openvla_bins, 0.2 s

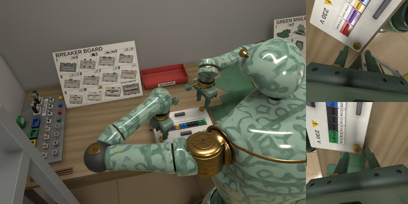R 232 2 1110, 5 66 75, -53 -61 58, 44. L 36 131 1004, 4 67 74, 54 61 -58, 44. Base. Camera 1761, -5 -67 -74

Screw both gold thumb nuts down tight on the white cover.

127 108 106 128 128 128 101 128 108 106 128 128 128 103 128 128 128
